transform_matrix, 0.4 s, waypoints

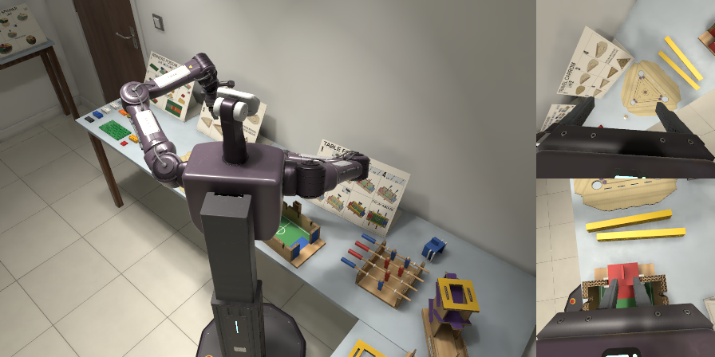R 394 -4 125, 27 32 -91, 78 -63 1, 26. L 629 200 431, 42 -2 -91, -90 -5 -42, 110. Base. Camera -909 -235 1446, 73 10 -68, 12 -99 -2
right matrix: 0.571 0.775 0.270 0.394 0.705 -0.631 0.323 -0.004 0.421 0.006 -0.907 0.125; gripper: 0.026
left matrix: 0.034 -0.905 0.425 0.629 -0.999 -0.046 -0.019 0.200 0.036 -0.423 -0.905 0.431; gripper: 0.110
base: 0.000 0.000 0.000

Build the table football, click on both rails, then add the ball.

right matrix: 0.604 0.751 0.267 0.377 0.730 -0.656 0.193 -0.099 0.320 0.078 -0.944 0.140; gripper: 0.034
left matrix: 0.034 -0.905 0.425 0.629 -0.999 -0.045 -0.017 0.199 0.035 -0.424 -0.905 0.431
